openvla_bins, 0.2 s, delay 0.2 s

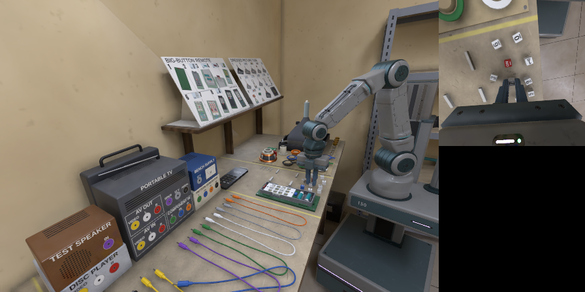R 387 151 838, 10 94 33, 74 15 -66, 13. Base. Camera 479, -9 -94 -33

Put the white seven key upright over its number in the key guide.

127 120 125 128 128 128 28 128 128 128
